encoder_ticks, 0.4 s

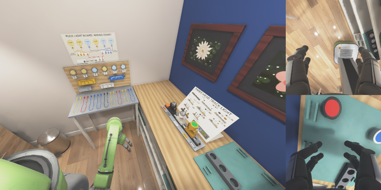R joints 64 19 43 42 131 134 -74, 308 -669 108, 0 1 -100, -77 64 1, 57, tips 19 -36 146, 18 37 147, -18 37 147, -18 -37 147. L joints 8 -26 48 94 67 -156 148, 391 243 78, 0 0 -100, 0 -100 0, 126, tips 18 74 147, 18 -74 147, -18 -74 147, -18 74 147. Torso joints 775. Base. Camera 116 17 795, 77 17 -62, 22 -98 0
2781,2268,2538,2531,3537,3569,1205,57,19,-36,146,18,37,147,-18,37,147,-18,-37,147,2144,1748,2599,3116,2810,273,3735,126,18,74,147,18,-74,147,-18,-74,147,-18,74,147,775,0,0,2048

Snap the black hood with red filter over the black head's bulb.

2870,2425,2382,2448,3623,3425,1206,57,19,-36,146,18,37,147,-18,37,147,-18,-37,147,2145,1749,2598,3115,2809,273,3734,126,18,74,147,18,-74,147,-18,-74,147,-18,74,147,775,0,0,2048
